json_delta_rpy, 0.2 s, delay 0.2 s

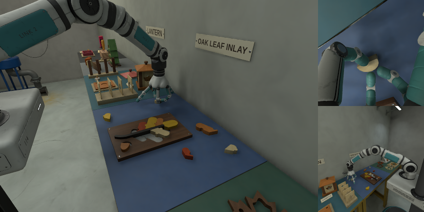R 668 310 14, 0 0 -100, 11 -99 0, 23, tips 0 -20 132, 112 -37 129, 11 16 132, -11 16 132, -112 -36 129. Base. Camera 330 -461 439, 35 80 -48, 92 -40 -1

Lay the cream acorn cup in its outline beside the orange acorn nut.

{"arm": {"grip": 0.02, "thumb": {"thumb_x": 0.0, "thumb_y": -1.3, "thumb_z": 0.2}, "ring": {"ring_x": -0.8, "ring_y": 1.2, "ring_z": -0.6}}}
